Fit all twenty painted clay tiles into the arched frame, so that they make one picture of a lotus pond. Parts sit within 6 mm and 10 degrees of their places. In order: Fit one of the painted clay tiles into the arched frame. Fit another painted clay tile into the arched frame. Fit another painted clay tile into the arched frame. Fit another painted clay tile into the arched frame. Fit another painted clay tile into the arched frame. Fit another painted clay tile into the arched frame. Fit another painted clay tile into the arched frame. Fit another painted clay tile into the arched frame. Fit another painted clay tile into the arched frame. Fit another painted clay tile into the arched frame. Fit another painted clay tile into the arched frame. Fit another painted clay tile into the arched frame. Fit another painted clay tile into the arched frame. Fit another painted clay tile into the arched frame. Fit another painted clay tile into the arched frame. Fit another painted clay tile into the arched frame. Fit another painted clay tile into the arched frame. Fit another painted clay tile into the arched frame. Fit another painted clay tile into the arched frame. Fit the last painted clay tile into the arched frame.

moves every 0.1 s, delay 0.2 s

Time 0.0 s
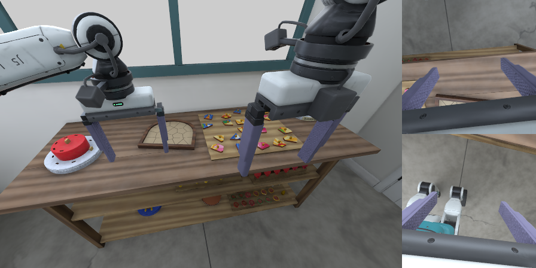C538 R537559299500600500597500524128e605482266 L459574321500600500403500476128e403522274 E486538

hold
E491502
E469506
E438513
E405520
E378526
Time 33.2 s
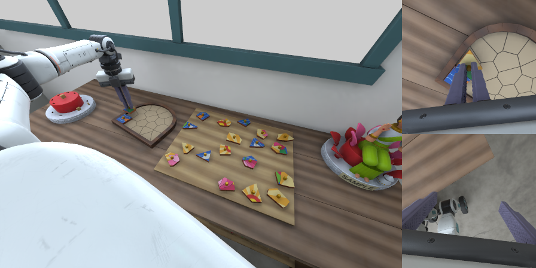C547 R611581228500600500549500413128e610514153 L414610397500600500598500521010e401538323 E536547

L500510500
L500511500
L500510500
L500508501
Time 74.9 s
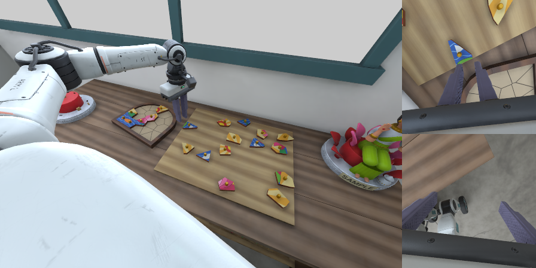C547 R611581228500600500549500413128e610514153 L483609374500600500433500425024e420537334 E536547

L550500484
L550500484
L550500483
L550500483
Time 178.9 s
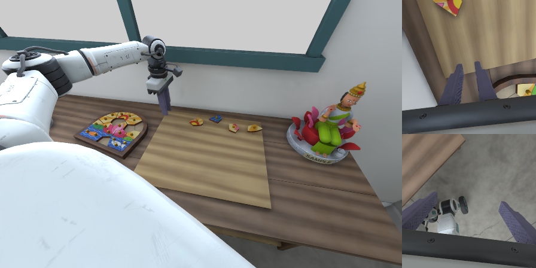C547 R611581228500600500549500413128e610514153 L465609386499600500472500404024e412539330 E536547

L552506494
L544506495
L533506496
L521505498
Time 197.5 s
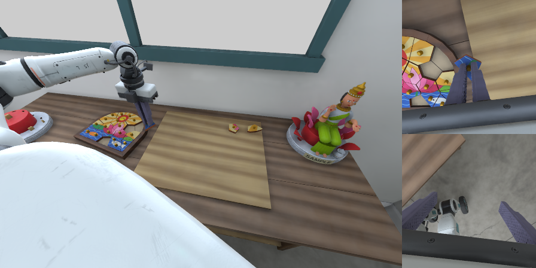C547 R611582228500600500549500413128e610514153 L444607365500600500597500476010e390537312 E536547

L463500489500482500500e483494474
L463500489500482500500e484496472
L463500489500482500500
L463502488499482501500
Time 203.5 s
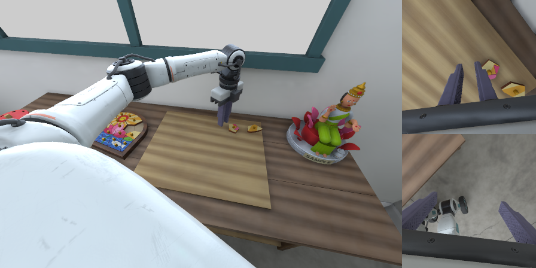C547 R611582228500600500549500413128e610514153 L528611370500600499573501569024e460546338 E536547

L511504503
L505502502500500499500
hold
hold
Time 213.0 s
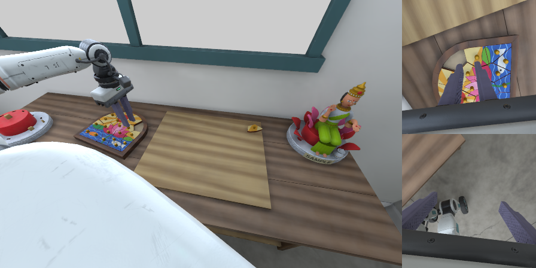C547 R611581228500600500549500413128e610514153 L429605363500600501463501407024e383535303 E536547

L540498471
L540501471
L540501471
L540500472
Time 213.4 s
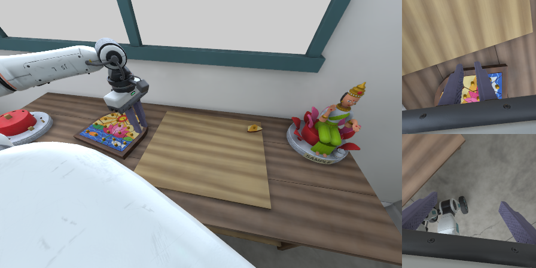C547 R611581228500600500549500413128e610514153 L444602352499600501463500407024e385535306 E536547

L538500473
L532500477
L524500482
L516500489
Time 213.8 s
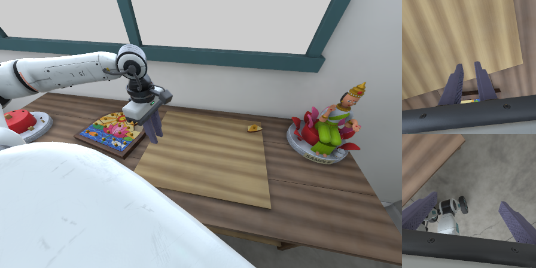C547 R611581228500600500549500413128e610514153 L461602339499600501463500407024e391537314 E536547

L509500494
L504500497
hold
hold
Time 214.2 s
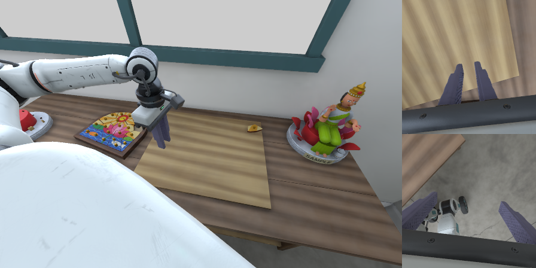C547 R611581228500600500549500413128e610514153 L469602334500600500463500407024e396539318 E536547

hold
B500500498
B500500492
B500500484
B500500475
L501500500 B500500466
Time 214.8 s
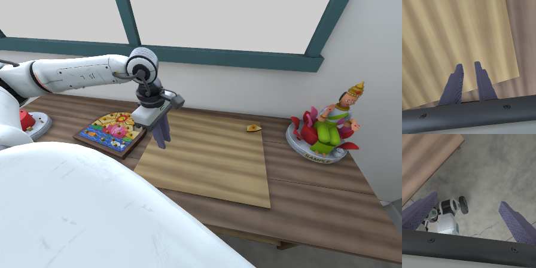C547 R612581228500600500549500413128e610514153 L469602334500600500463500407024e396539318 E536547

R500500499 B500500458
B500500451
B500500444
B500500438
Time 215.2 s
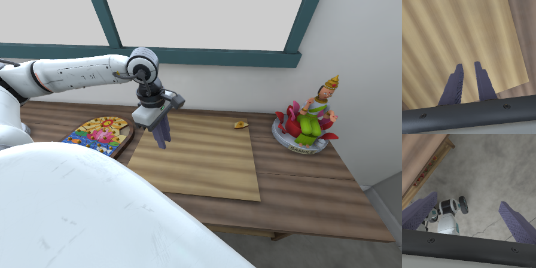C547 R612581228500600500549500413128e609515150 L469602334500600500463500407024e398539320 E536547

R500500499 L501500500 B500500432
B500500428
B500500425
B500500422
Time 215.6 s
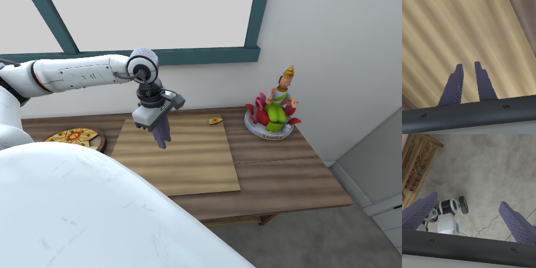C547 R611581228500600500549500413128e610515152 L469602334500600500463500407024e396539319 E536547

B500500420
B500500420
B500500420
B500500421
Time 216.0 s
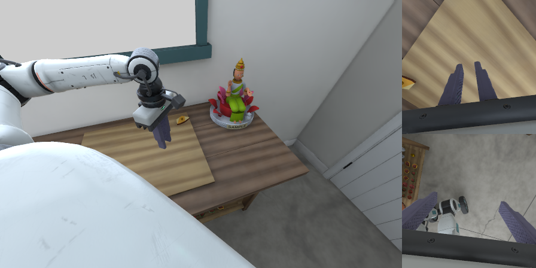C547 R611581228500600501549500413128e608515149 L469602334500600500463500407024e399539322 E536547

B500500423
B500500426
B500500430
B500500435
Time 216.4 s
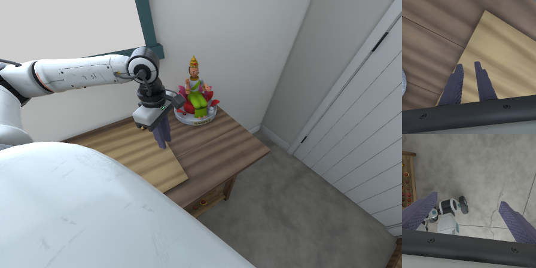C547 R611581228500600501549501413128e608515149 L469602334500600500463500407024e399539322 E536547

B500500441
B500500447
R500500500 B500500454
L499500500 B500500462
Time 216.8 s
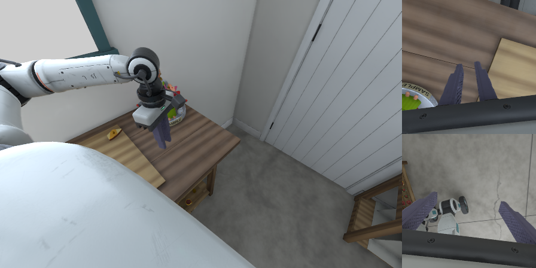C547 R611581228500600501549501413128e610515152 L469602334500600500463500407024e396539319 E536547

B500500470
R500500501 B500500478
B500500487
R500500501 L499500500
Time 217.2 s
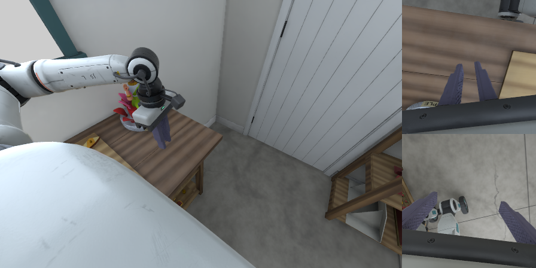C547 R611581228500600501549500413128e610515151 L469602334500600500463500407024e397539320 E536547

B498500500
B496500500
hold
B499500505
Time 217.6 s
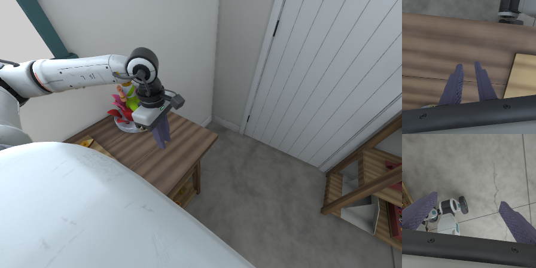C547 R612582228500600500549500413128e610514153 L469602334500600500463500407024e395539318 E536547

B500500515
B500500526
L499500500 B500500537
R500500501 L499500500 B500500547
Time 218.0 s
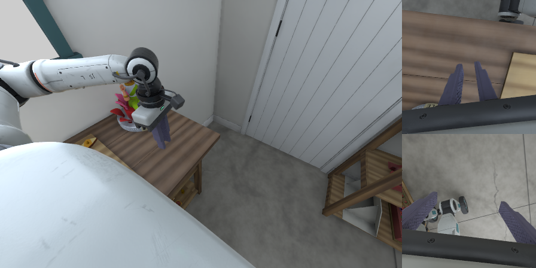C547 R611582228500600500549500413128e610514153 L469602334500600500463500407024e396539318 E536547

B500500555
B500500562
L499500500 B500500569
B500500574
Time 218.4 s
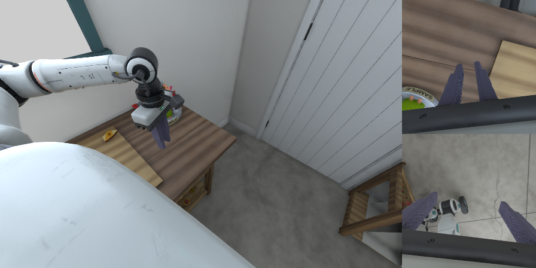C547 R612582228500600500549500413128e610514153 L469602334500600500463500407024e395539318 E536547

R499500501 B500500576
B500500577
R500500500 B500500577
B500500575
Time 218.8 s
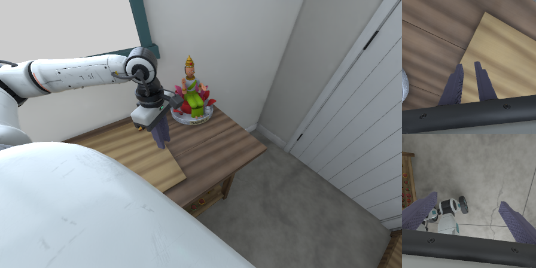C547 R611581229500600500549500413128e610513153 L469602334500600500463500407024e395539318 E536547

B500500571
B500500565
B500500559
B500500551
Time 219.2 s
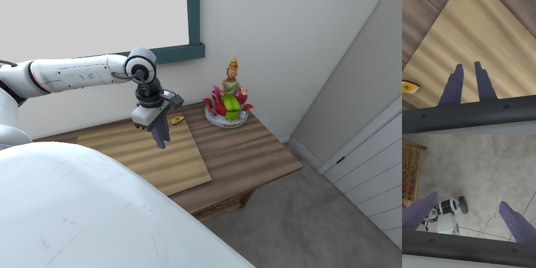C547 R611581229500600500549500413128e610513153 L469602334500600500463500407024e395539318 E536547

B500500541
R500500499 L501500500 B500500531
B500500520
B500500509
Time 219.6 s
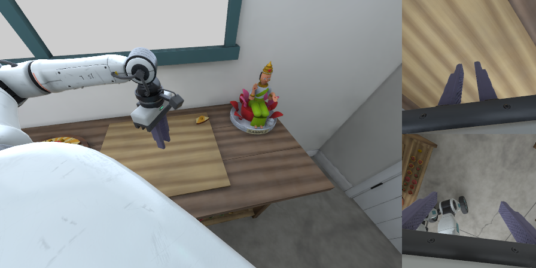C547 R611581229500600500549500413128e610513153 L469602334500600500463500407024e395539318 E536547

R500500499 L501500500
hold
hold
hold
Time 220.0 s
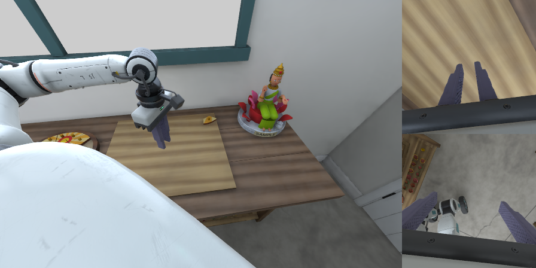C547 R611581228500600500549500413128e610514153 L469602334500600500463500407024e396539318 E536547

L503501504
L508502510
L515504518
L522505527
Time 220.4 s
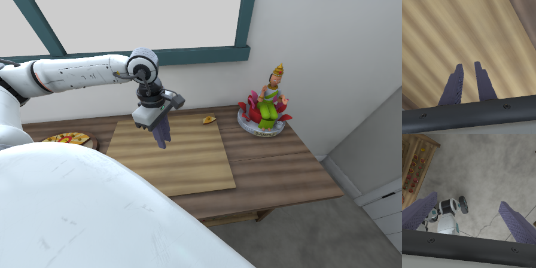C547 R611581228500600500549500413128e610514153 L470602334500600500463500407024e396539319 E536547

L528507534
L532509539
L533510541
L533509542
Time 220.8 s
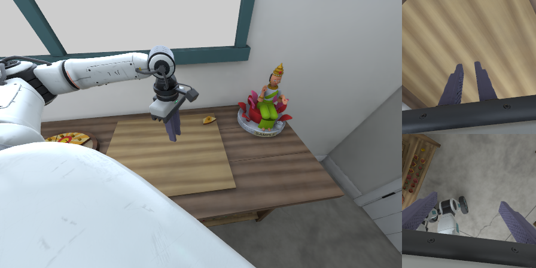C547 R611581228500600500549500413128e610514153 L479605345500600499463499407024e407542327 E536547

L534509542
L534509542e544503514
L533509542e544499511
L532508541e546501508
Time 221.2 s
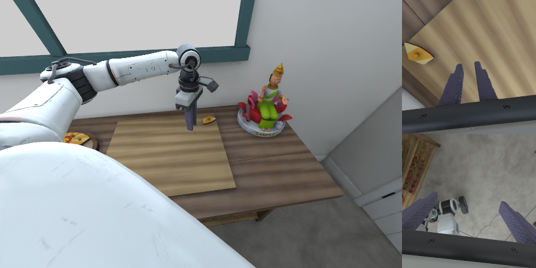C547 R611581228500600500549500413128e610514153 L493609363499600499463499407024e425546335 E536547

L528507535e543500505
L522505527e535500502
L514502518
L507501510
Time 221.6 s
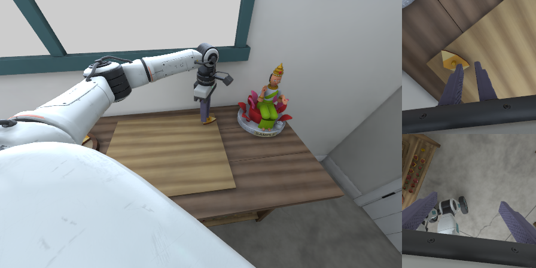C547 R611581228500600500549500413128e610514153 L507613380499600499463498407024e445547339 E536547

L503500505
L501500502
hold
hold
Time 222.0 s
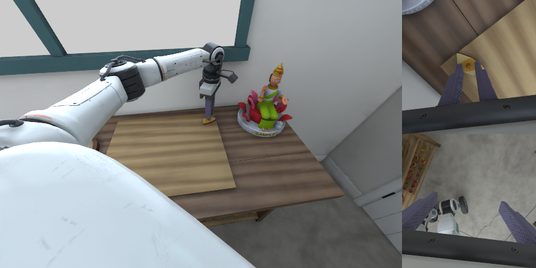C547 R611581228500600500549500413128e610514153 L511614385499600499463499407024e452547339 E536547

L499504501
L498509501
L498511500
L498510500
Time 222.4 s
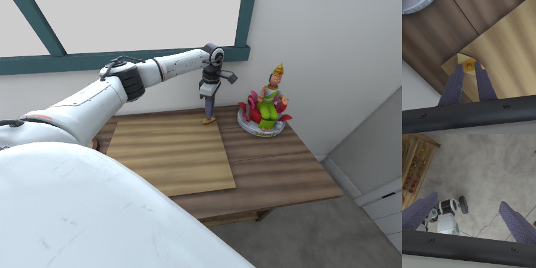C547 R611582228500600500549500413128e610514153 L511615385500600500463500407024e452547339 E536547

L499507500
L500503500500500500484
L501502500
L500502500
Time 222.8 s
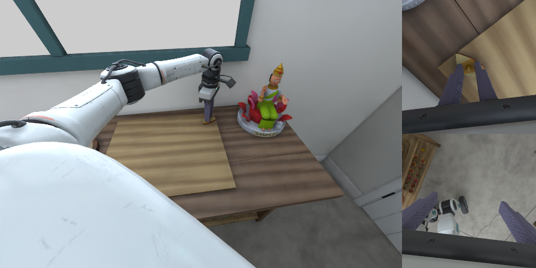C547 R611582228500600500549500413128e610514153 L510618385500600500463500407024e452549338 E536547

L500502500
hold
hold
L500500500500500500496
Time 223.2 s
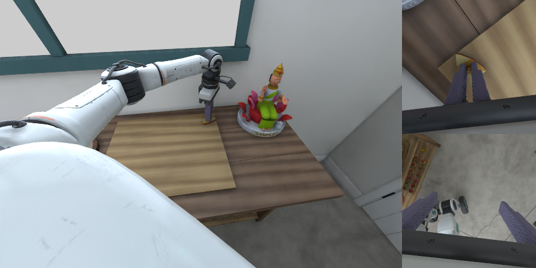C547 R611581228500600500549500413128e610514153 L510619386500600500463500407011e452549338 E536547

L500500500500500500496
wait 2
L500494500
L500487500
L495483499500497500500
L488482496500494500500
L479484493500490500500
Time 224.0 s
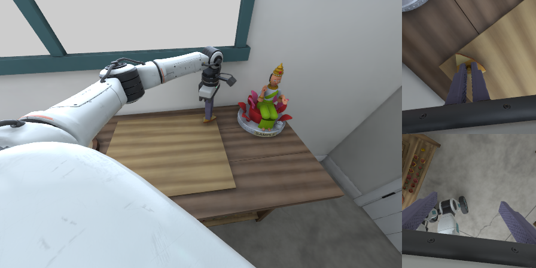C547 R611581228500600500549500413128e610514153 L510616385500600500464500407010e452548339 E536547

L469486490500486500500
L460489487499484500500
L454492485499484500500
L451495484499485500500
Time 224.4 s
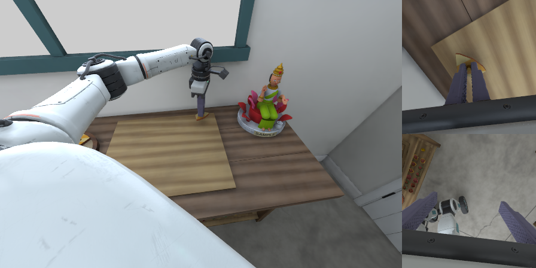C547 R611582228500600500549500413128e610514153 L499609382500600501481501402010e440546338 E536547

L451498485499485500500
L451500485499484500500
L451500484499484500500
L451500484499484500500
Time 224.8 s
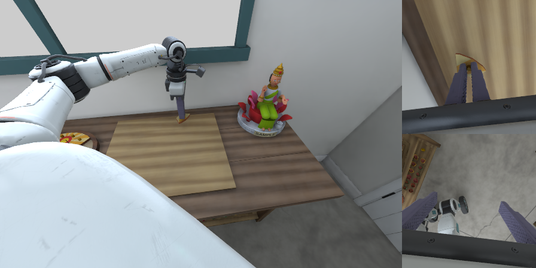C547 R611581228500600500549500413128e610514153 L478607375500600500505500400010e419544333 E536547

L452500484499484501500
L452500485500485501500
L451500485500485500500
L451500484499484500500
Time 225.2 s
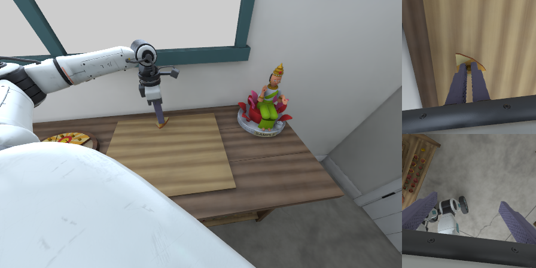C547 R611581228500600500549500413128e610514153 L459607369500600500526500403010e400541322 E536547

L451499484499484500500
L451500485500485501500
L451500485500484500500
L451500484500484500500e481489464
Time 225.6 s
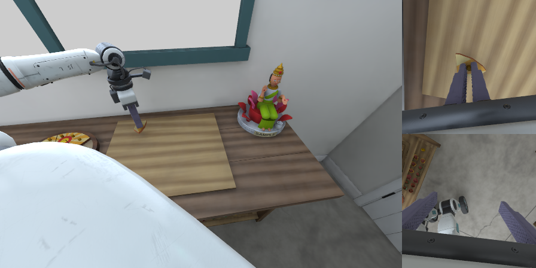C547 R611582228500600500549500413128e610514153 L434607362500600500551500414010e386535307 E536547

L451500484500484500500
L452500485500485501500
L452501485499485501500
L452503485499484500500
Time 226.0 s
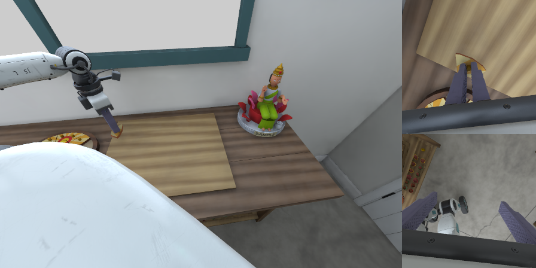C547 R611582228500600500549500413128e610514153 L413608355500600500570500429010e377530291 E536547

L453505485500484500500e494495474
L460506487500485501500
L470506491500486501500
L481505494500489501500
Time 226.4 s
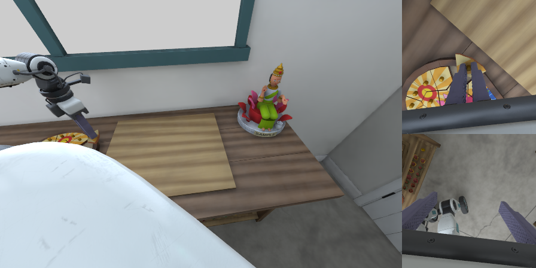C547 R611582228500600500549500413128e610514153 L394609349500600500584499445010e374526279 E536547

L489503497500493500500
hold
L499500500
hold
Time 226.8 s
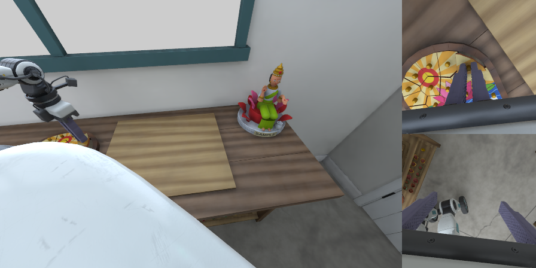C547 R611582228500600500549500413128e610514153 L385611346500600500592500460010e373525274 E536547

hold
L501501499
L502503499
L502505499
L501507499500499500500
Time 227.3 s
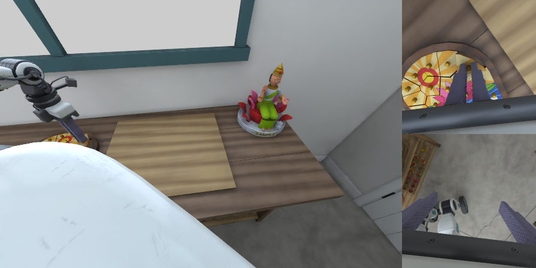C547 R611582228500600500549500413128e610514153 L385612346500600500592500460010e373525274 E536547

L500509499
L500510500
L500508500
L500506500
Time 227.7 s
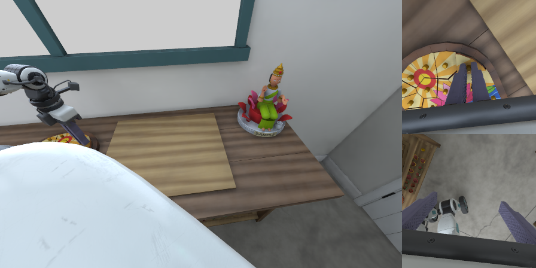C547 R611582228500600500549500413128e610514153 L385615345500600500592500461010e373525275 E536547

L501504500
L501503500
L500502500
hold
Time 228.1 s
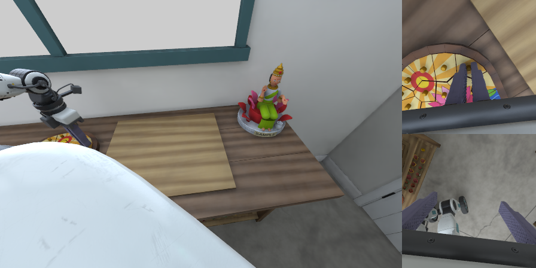C547 R611582228500600500549500413128e610514153 L385618345500600500592500461010e373525276 E536547

hold
L500500500500500500514
hold
hold
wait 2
